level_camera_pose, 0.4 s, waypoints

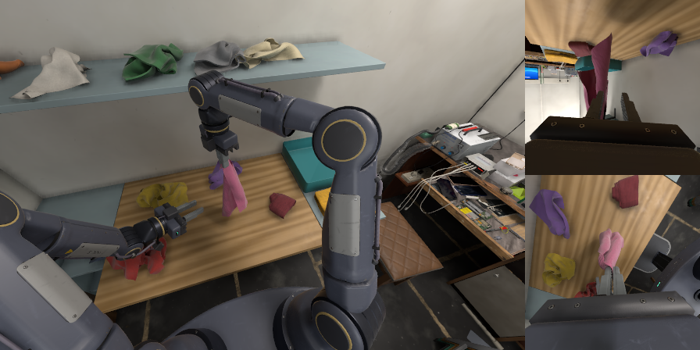R -118 408 431, 0 100 0, 72 0 -70, 2. L -235 579 381, 62 31 72, -74 -7 67, 31. Base. Camera 1572, 0 73 68, 100 0 0
R470602358500600500572500430002 L441645345562531572426493567031 B500500500

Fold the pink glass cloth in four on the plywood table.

R470602358500600500581500441001 L444645346562526574423499564031
